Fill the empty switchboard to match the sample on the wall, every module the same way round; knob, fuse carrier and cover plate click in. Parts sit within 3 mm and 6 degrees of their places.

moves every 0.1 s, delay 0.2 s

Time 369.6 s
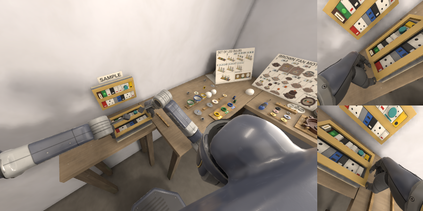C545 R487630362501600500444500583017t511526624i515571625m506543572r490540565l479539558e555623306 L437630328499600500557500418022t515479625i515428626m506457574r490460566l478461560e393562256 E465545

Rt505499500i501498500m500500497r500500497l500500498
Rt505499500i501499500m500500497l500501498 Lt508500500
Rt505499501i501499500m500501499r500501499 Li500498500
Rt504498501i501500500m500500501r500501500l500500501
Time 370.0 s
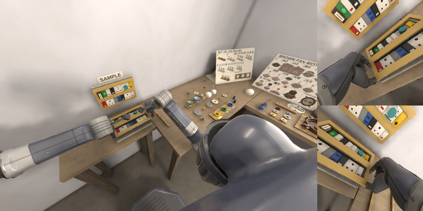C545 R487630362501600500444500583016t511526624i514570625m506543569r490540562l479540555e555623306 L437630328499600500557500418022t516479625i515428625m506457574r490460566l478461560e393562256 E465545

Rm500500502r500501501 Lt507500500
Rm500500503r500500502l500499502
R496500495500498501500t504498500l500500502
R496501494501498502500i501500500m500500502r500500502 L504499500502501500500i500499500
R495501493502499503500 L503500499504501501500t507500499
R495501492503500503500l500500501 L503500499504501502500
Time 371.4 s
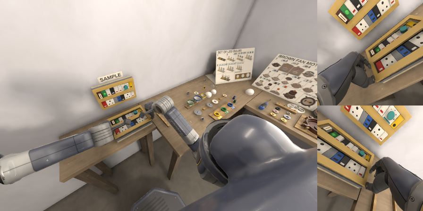C545 R487631361496600508446491583018t511524624i514571625m507543572r490541564l478540558e555627297 L436631327495600507556509417011t514471623i515434624m506457571r490460563l479461557e392563255 E465545

Lt501504501i500498500m500500497r500500497l500500498
Lt501505501i500498500m500499498r500499498l500499498
Li501497500m500499500r500499500l500499500
Lt502505501m500500502l500500501
Lm500500503r500500502l500501502
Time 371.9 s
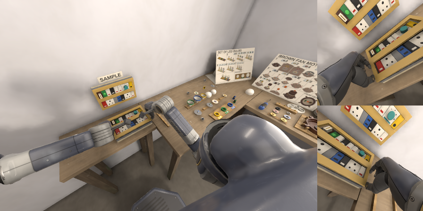C545 R487631361496600508445491583018t511524624i514571625m507543572r490541564l478540558e555627297 L436631327495600507556509417011t514471623i515433625m506457567r490460560l479460555e392563255 E465545

Li501499501r500500502l500501502
R497499496500499501500 Lt502504501i501499501m500500502r500500503
R497500496501499502500 L505500500502501500500m500500502l501500502
R497501496503500502500 L505501501504502501500i501499500m500500502
R497502495 L505502500m500500502
R496502496 L504502500r500500501
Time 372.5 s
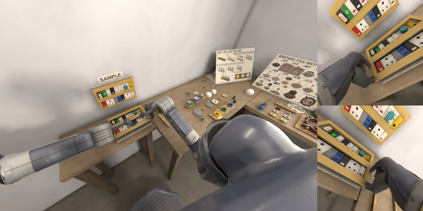C545 R487631361495600508446490583018t512524624i514571625m507543573r490541564l478540558e555628296 L436631327494600508556510418017t513475624i514430625m507456570r490459563l479461557e392563256 E465545

R497501497 L505501501e502497503
R498501498 L506500502e503497504
R497501499 L505500503
R495501498 L503501503
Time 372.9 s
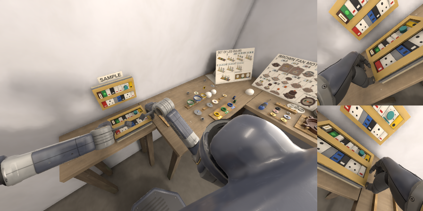C545 R487632361494599511446488584018t512524624i514571625m507543573r490541564l478540558e554629294 L436632327493599510555512417018t513476624i514429625m507457572r490459564l479461558e392563256 E465545

R494501497 L502501501
R494501496 L502501500
R495501494 L503501498
R496501493 L505501497
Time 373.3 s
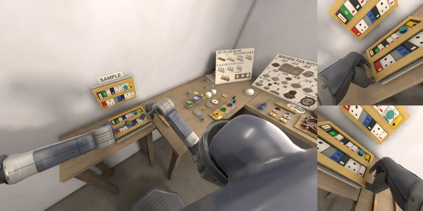C545 R487633362494599510447488584018t512523624i514570625m507543573r490541564l478540558e554629294 L436633328493599510555512417018t513477624i514430625m507457572r490459564l479461558e392564256 E465545

R498502495 L506501498
R499502497 L507502500
R497502498 L505502502
R495502499 L503502503
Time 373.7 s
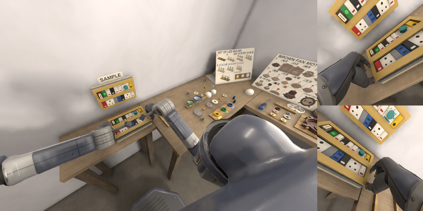C545 R487633361494599511447488584018t512524624i514571625m507543573r490541564l478540558e554629293 L436633327493599510555512417018t513476624i514428625m507456572r490459564l479461558e392564256 E465545

R494503499499499500500 L502503502499501499500
R494503498498499499500 L503503501498501498500
R495504497496499498500 L503504501497501497500
R496505497495499498500 L504505501496501496500
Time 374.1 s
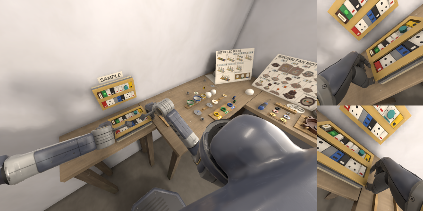C545 R487634362494599510446488584019t512523624i514570625m507543573r490541564l478540558e554629294 L436633328493599510555512417019t512477624i514430625m507456572r490459564l479461558e392564257 E465545

hold
hold
R495503496
hold
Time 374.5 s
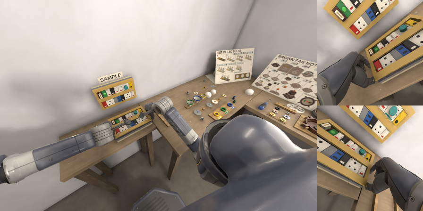C545 R487634362497600506447493584019t512523624i514570625m507543573r490541564l478540558e554628298 L436634328496600506556507417018t513477624i514430625m507456572r490459564l479461558e392565256 E465545

hold
R495501496499498500500 L504500500
R495497496 L504497500
R495494496 L504494501
R496492496 L504491501
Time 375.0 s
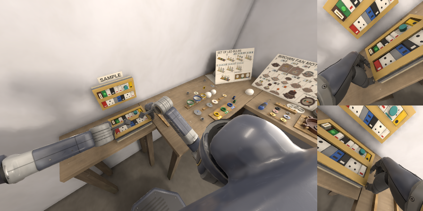C545 R487634362497600506446493584019t512523624i514571625m507543573r490541564l478540558e554628297 L436634328497600506555507417018t513476624i514430625m507456572r490459564l479461558e392565256 E465545

R496494495 L505492500
R496497495
hold
R496499496
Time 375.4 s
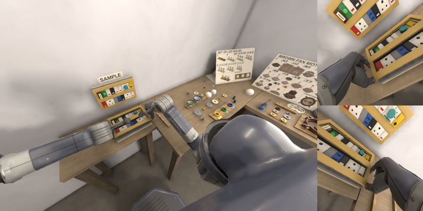C545 R487632361497600506446494584019t512523624i514571625m507543573r490541564l478540558e555627299 L436632328497600505555506417018t513476624i514430625m507456572r490459564l479461558e392563255 E465545

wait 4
R496502495502498502500 L505500499502501501500
R497503494504498503500 L506502497504500502500e502500503
R497503494504498503500 L506503496505500502500
R497503494504498503500 L506502497504501502500
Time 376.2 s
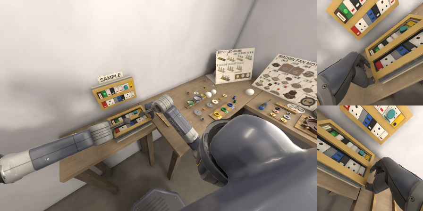C545 R487632361496600507446492584019t512523624i514571625m507543573r490541564l478540558e555627298 L436632327496600506555507417018t513476624i514429625m507456572r490459564l479461558e392564255 E465545

R496503495e501503492 L505502499503501501500
R496502496e502500500 L505501500
R497501497e500500501 L506501501
R498501498 L506500502500501500500
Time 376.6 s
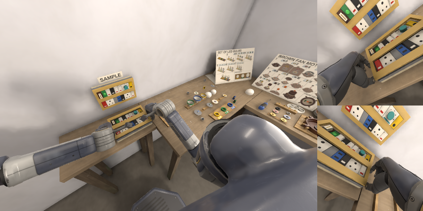C545 R487633361493599512445486583019t512523624i514571625m507543573r490541564l478540558e554630291 L436633327492599511556514418018t513476624i514429625m507456572r490459564l479461558e392564256 E465545

R496501498 L505499503
R494502499 L503499503
R494501497 L502500502
R494500495 L502500500
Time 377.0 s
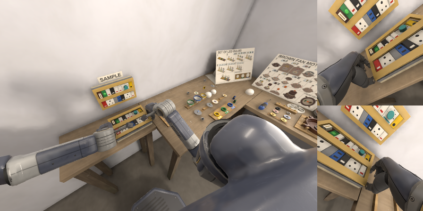C545 R487634361493599512445486583019t512523624i514571625m507543573r490541564l478540558e554630291 L437634327492599511556514418018t513476624i514429625m507456572r490459564l479461558e393565257 E465545

R495500493 L503500498
R497501492 L505499497
R499501494 L507499498
R499501497 L507500501
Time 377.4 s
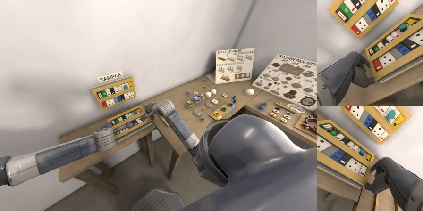C545 R487634361493599512445486583020t512523624i514571625m507543573r490541564l478540558e554630291 L436635327492599511556514418018t513476624i514430625m507456572r490459564l479461558e393565256 E465545

R497501499 L505500503
R494500499499499500500 L503500504500501499500
R493500498 L502500502
R494501496498499499500 L502500500499501498500
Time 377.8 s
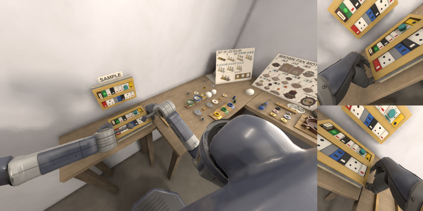C545 R488635361493599512445486583019t512523624i514572625m507543573r490541564l478540558e554630290 L437635327492599511556514418018t513476624i514429625m507456572r490459564l479461558e393566257 E465545

R496501495497499498500 L503500500498501497500
R496501496496499498500 L505501501497501497500e500497501
R496501496 L505500500
hold
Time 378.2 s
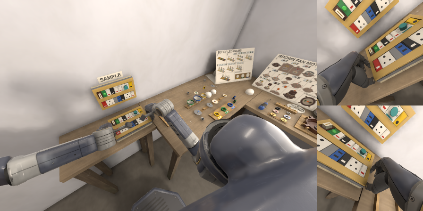C545 R487635361495599509445490583019t512523624i514572625m507543573r490541564l478540558e554629293 L436636327494599509557510418018t513477624i514430625m507456572r490459564l479461558e393566256 E465545

L504499500500501499500
hold
hold
R501501501496498498500l501500501 L498498498497501497500i501499500m500500501l500500501
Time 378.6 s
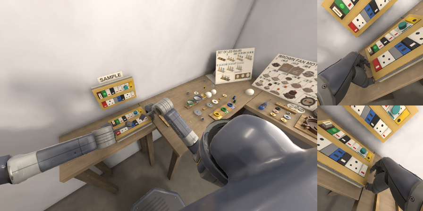C545 R487636361496600507445492583019t512523624i514571625m507543573r490541564l478540558e554629295 L436636327495600506557508418018t513476624i514429625m507456572r490459564l479461558e393565256 E465545

R506501507493498497500t503497500i501502500r500499501 L493498495494500495500t503503500i501497500
R509500510495499497500t502494500i500505500m500501501 L489499493495500497500t501506500i500494500m500500502r500500501
R511498508t500492500i500507500r500500501l500500501 L488499491t500508500i500493500l500500501
R508497504i500506500m500500501 L492497493i500494500r500500501
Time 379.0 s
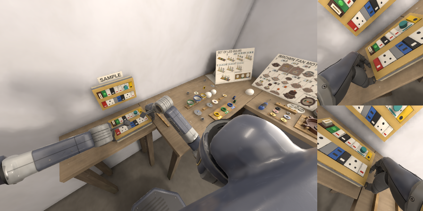C545 R488636363499600501444498583020t515522624i515572625m507543573r490541565l479539559e555627299 L435636326499600502557502418020t515477625i515428625m507457573r490459565l479461559e391565255 E465545

R504495502 L496495497
R495489504 L497489506e501493502
R487485507 L498485515e504489507
R479488508 L500488522
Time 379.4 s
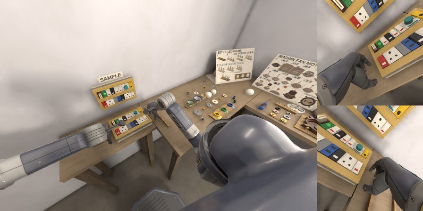C545 R491635365500600500443500582031t515515624i515579625m507543574r490540566l479539559e557625301 L432635324500600500556500417031t515485625i515421625m507457574r490459566l479461559e389564251 E465545

R475493507 L502494525
R478497504e492490515 L503498521
R484499501 L504500514
R491500499 L503500507
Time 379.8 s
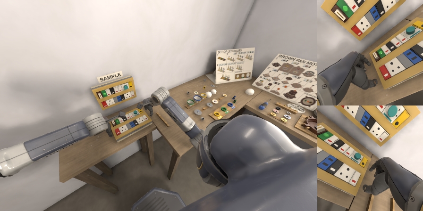C545 R484630368500600500443500582032t515514624i515579625m507543574r490541566l479540559e553620311 L431630331500600500556500417031t515485625i515421625m507457574r490459566l479461559e392561255 E465545

hold
hold
hold
R501503499 L500503498
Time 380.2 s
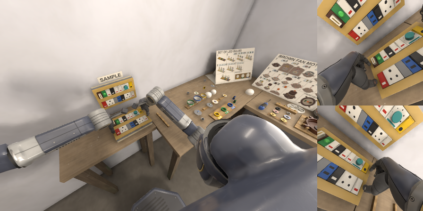C545 R478631369500600500444500583032t515514624i515579625m507543574r490541566l479540559e552619314 L432631337500600500556500417031t515485625i515421625m507457574r490459566l479461559e395562258 E465545

R500506499 L500506499
R500509499 L500508499
R500510498 L500510499
R500514498t501500500 L500514499
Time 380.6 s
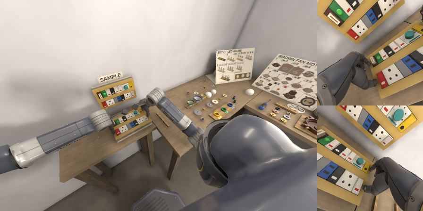C545 R478632369500600500443500582032t514514624i515579625m507543574r490541566l479540559e552619313 L432632337500600500556500417032t515486625i515421625m507457574r490459566l479461559e395563259 E465545

R500517500 L500516499
R500517500 L499517499
Rt502499501 Lt501501500
Ri500499501 Li500500501
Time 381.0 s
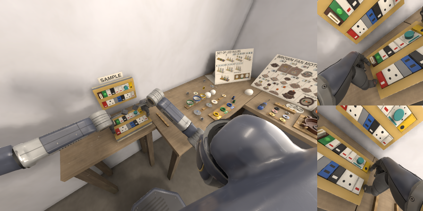C544 R478633371500600501443499582032t514515624i515580625m507543574r490541566l479540559e551620314 L432633339501600501556501417032t514485624i515420625m507457574r490459566l479461559e394565261 E465545

hold
Rt502496502i500502501 L500515498t502503501i500497501
R500511500t503495501 L500510498i500496501e501499501
R500505500i500503500 L499503499t502504501i500496500e501494502
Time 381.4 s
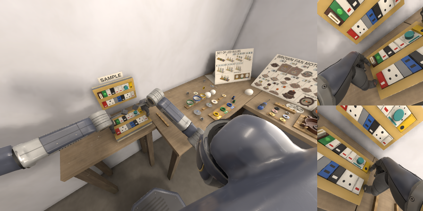C544 R478633371499600501443499582032t514515624i515579626m507543574r490541566l479540559e551620314 L432633339500600502556501417032t514486624i515421625m507457574r490459566l479461559e394565261 E465545

R501500501t503494501i500504500e502500502 L498498499t502505501i500496500e499496500
R503495501t503494501 L497494496i500495500e497496497
R508496504t501498500i500505500 L493495493t500501500
R512499505t499502499i500500499 L490499490t499499500i500501500
